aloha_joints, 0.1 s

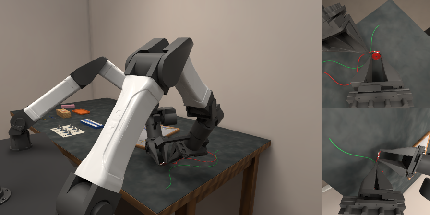R joints 17 40 89 37 59 33, 442 -73 44, 5 55 -84, 20 81 55, 0. L joints 27 54 74 47 52 93, 427 -44 34, -22 -59 -78, -91 41 -6, 24. Camera -28 -618 394, 60 77 -23, 79 -61 1
[0.471, 0.941, 1.286, 0.821, 0.901, 1.632, 0.32, 0.292, 0.696, 1.557, 0.649, 1.035, 0.576, 0.00]

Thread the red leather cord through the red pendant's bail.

[0.471, 0.966, 1.234, 0.848, 0.901, 1.632, 0.30, 0.292, 0.696, 1.557, 0.649, 1.035, 0.576, 0.00]
